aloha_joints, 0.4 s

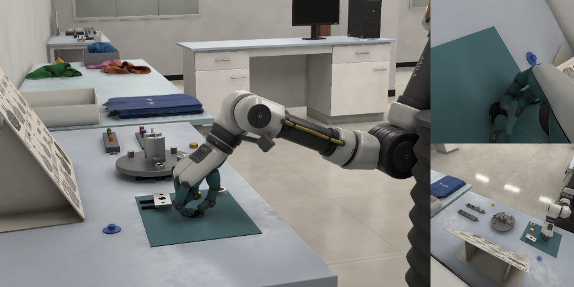R joints 21 0 96 4 -76 -23, 549 -228 5, 6 -17 -98, 94 34 0, 2, tips 18 35 106, 19 58 108, 7 45 63, -10 41 57, -22 41 52. Torso joints 327. Base. Camera 746 770 407, -23 -94 -25, -97 24 -2
[0.359, -0.001, 1.676, 0.070, -1.325, -0.403, 0.02, 0.018, 0.035, 0.106, 0.019, 0.058, 0.108, 0.007, 0.045, 0.063, -0.010, 0.041, 0.057, -0.022, 0.041, 0.052, 0.327, 0.000, 0.000, 0.000]

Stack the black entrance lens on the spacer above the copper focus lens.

[0.398, 0.160, 1.697, 0.182, -1.377, -0.320, 0.00, 0.017, 0.039, 0.104, 0.019, 0.053, 0.105, 0.007, 0.045, 0.063, -0.010, 0.043, 0.056, -0.022, 0.042, 0.050, 0.327, 0.000, 0.000, 0.000]
